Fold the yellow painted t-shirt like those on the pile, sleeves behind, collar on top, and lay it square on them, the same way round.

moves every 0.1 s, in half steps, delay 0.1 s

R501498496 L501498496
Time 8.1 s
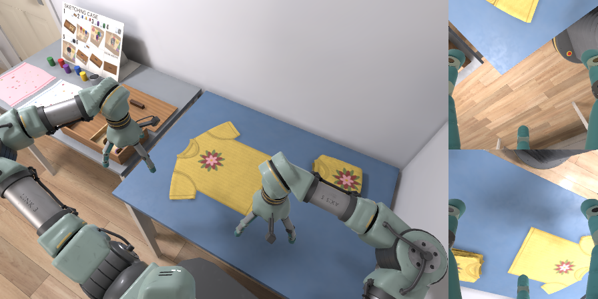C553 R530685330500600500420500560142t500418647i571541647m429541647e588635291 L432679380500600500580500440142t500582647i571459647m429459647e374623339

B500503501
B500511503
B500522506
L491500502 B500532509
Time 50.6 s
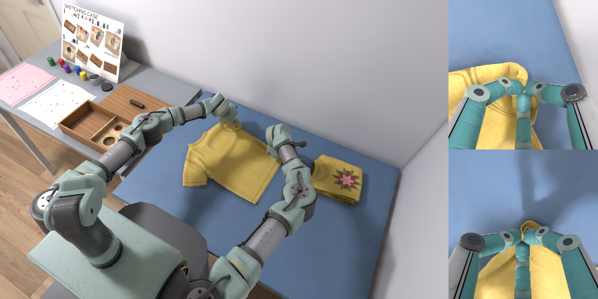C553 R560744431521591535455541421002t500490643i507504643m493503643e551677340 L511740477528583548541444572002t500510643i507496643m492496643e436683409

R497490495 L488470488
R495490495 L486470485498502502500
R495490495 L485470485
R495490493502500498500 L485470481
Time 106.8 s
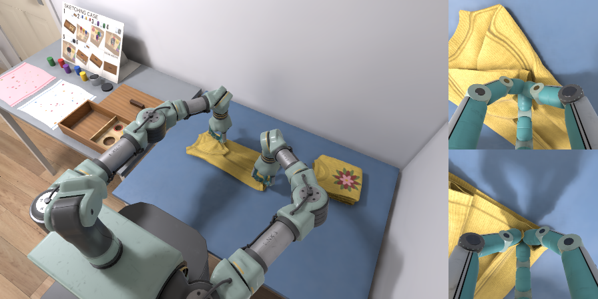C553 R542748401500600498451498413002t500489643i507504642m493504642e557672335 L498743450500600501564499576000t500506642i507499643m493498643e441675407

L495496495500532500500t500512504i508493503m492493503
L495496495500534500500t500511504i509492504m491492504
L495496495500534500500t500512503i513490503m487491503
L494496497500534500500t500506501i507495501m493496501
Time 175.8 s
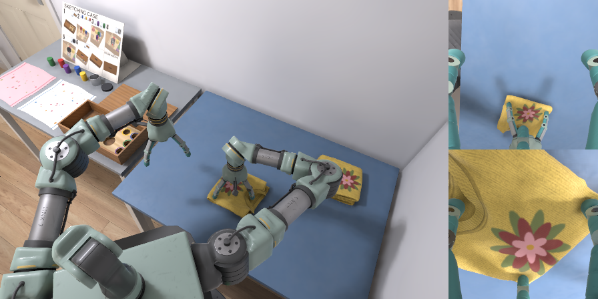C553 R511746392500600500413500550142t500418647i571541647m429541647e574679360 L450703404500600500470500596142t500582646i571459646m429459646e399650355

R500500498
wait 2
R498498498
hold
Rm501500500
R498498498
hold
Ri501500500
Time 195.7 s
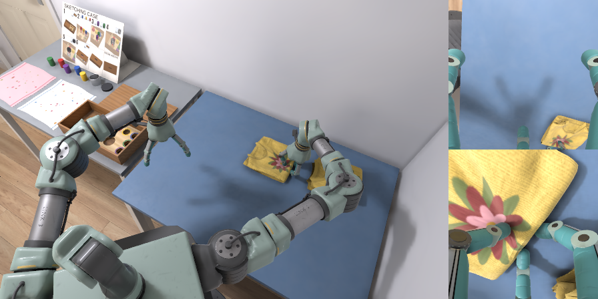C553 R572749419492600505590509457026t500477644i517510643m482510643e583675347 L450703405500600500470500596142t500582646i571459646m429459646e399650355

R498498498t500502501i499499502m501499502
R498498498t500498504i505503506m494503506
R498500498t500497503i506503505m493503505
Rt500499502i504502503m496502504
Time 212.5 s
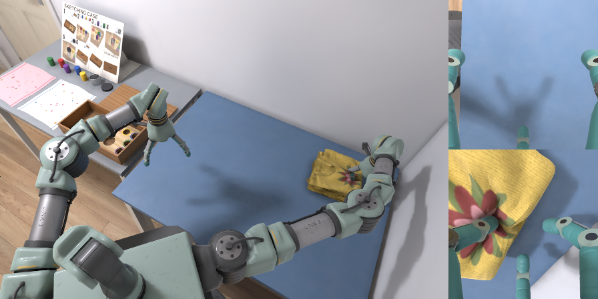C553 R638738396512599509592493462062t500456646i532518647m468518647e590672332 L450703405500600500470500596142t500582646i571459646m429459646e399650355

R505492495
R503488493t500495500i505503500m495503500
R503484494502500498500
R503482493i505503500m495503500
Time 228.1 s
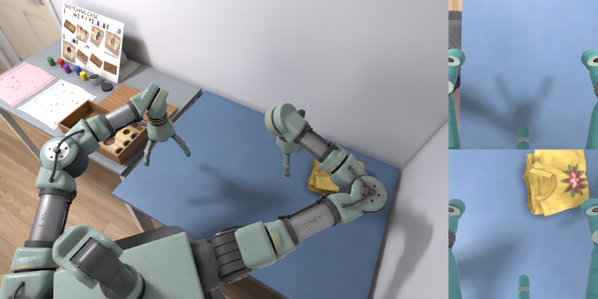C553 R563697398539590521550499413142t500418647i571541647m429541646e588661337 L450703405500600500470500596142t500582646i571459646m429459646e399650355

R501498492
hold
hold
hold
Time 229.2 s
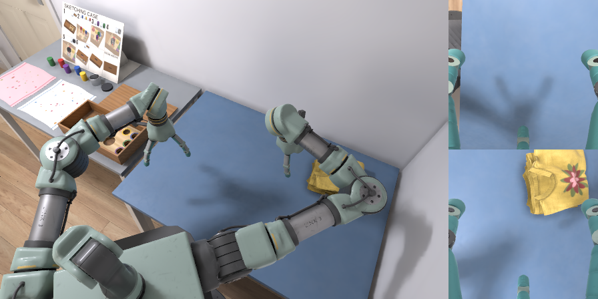C553 R564697398539590521550499413142t500418647i571541647m429541646e588661336 L450703405500600500470500596142t500582646i571459646m429459646e399650355

done
